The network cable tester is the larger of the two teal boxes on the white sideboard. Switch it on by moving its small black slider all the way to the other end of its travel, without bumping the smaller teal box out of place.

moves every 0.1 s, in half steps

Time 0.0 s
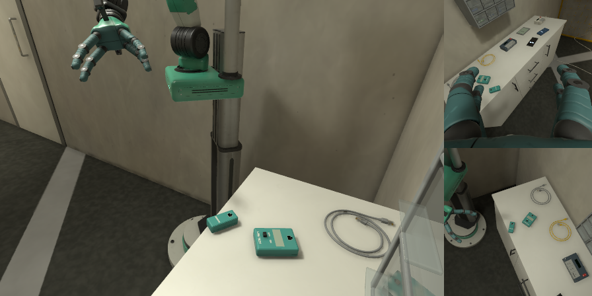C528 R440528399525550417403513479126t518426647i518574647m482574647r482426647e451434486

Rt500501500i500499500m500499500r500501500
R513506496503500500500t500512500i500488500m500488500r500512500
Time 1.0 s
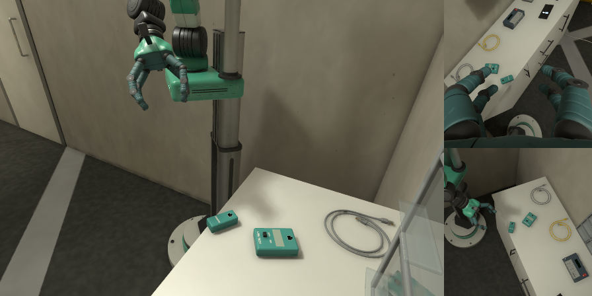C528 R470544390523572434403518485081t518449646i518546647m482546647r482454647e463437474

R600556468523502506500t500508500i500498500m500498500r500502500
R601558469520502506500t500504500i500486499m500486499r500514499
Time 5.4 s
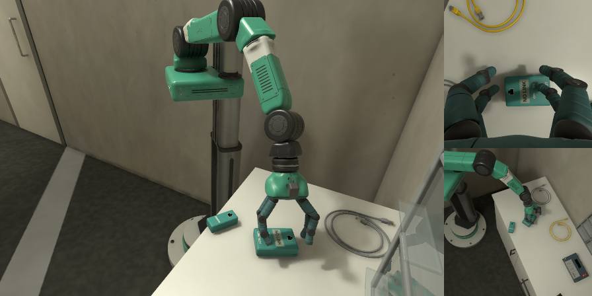C528 R541610350505589455400507503071t518456647i518544646m482545648r482456646e514503429

R500460506t500497500i500503500m500503499r500497500
R500444514m500502499
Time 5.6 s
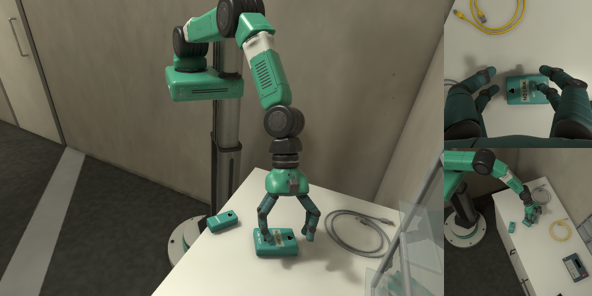C528 R541607351506589455400508503072t518456647i518544646m482546648r482456646e513500429

R497436520t500494500i500506500m500504499r500494500
R497432525
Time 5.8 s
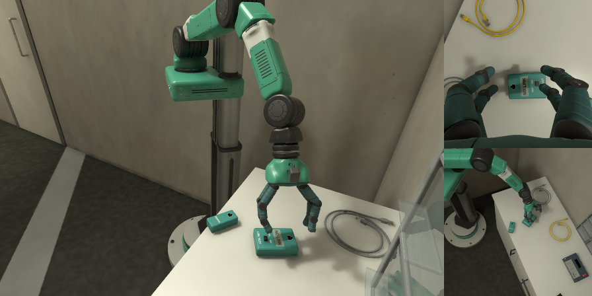C528 R541601352506589455400508503077t518453647i518546646m482547647r482454647e513494431

R497434525t500495500i500506500m500505500r500494500
R498444521
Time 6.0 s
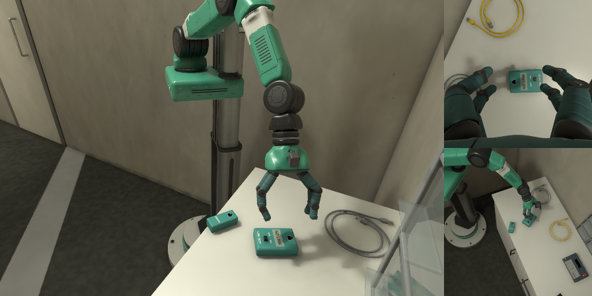C528 R540594355506589455400508503084t518450647i518550647m482549647r482450647e512488434

R498458516
R497476508i500501500r500499500
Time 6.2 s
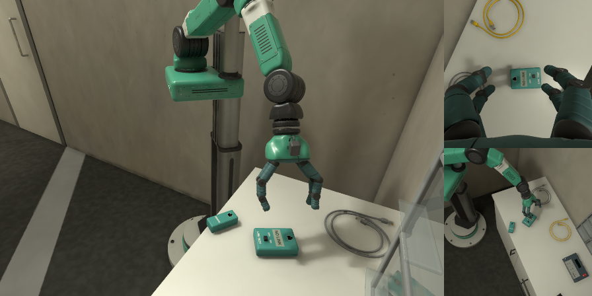C528 R540590356506589455400508503087t518448647i518552647m482552647r482448647e512484435

hold
hold
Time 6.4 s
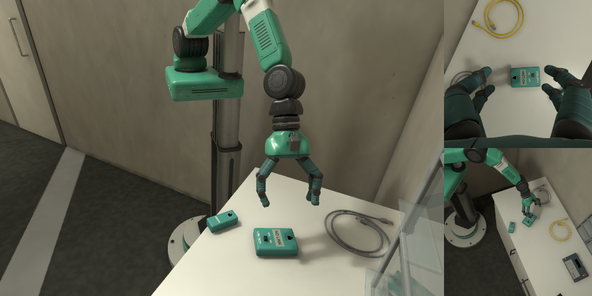C528 R540588357506589455400508503088t518448647i518552647m482552647r482448647e511482436

R500502500
hold
